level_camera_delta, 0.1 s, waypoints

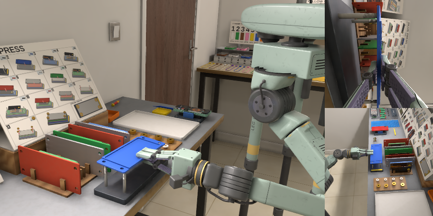R -33 379 746, -88 -1 48, 2 -100 1, 6. Base. Camera 1306, 1 31 95, 100 -3 0

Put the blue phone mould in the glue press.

R502502501501500499494 B500500500
